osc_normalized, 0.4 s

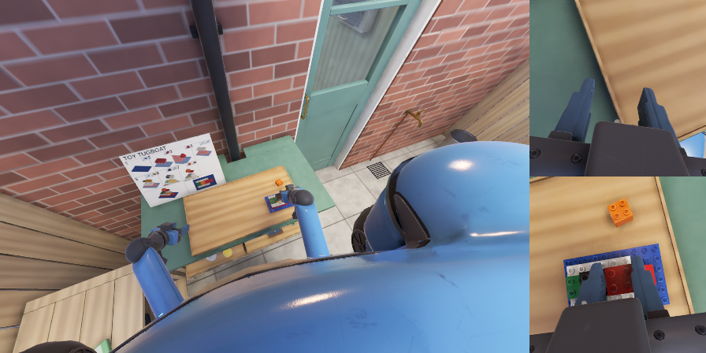R 442 -272 113, 60 -3 -80, -6 -100 0, 31. L 446 236 125, 50 -29 -82, -50 -87 0, 50. Base. Camera 91 -24 898, 51 -20 -84, -37 -93 0

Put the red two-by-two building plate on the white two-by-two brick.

[0.001, -0.001, 0.065, -0.004, -0.013, -0.001, 1.00, -0.001, -0.001, -0.003, 0.000, 0.000, 0.000, -0.07, 0.000, 0.000, 0.000]
